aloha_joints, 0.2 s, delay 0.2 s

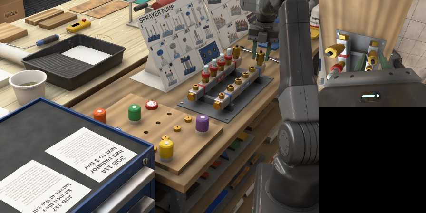R joints 71 44 62 0 74 -156, 195 -584 101, 0 0 -100, -100 8 0, 39. Torso joints 408. Base. Camera 230 1045 846, 19 -83 -53, -97 -22 0
[1.231, 0.762, 1.089, -0.005, 1.286, -2.716, 0.36, 0.408, 0.000, 0.000, 0.000]

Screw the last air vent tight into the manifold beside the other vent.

[1.233, 0.764, 1.087, -0.004, 1.288, -2.823, 0.19, 0.408, 0.000, 0.000, 0.000]
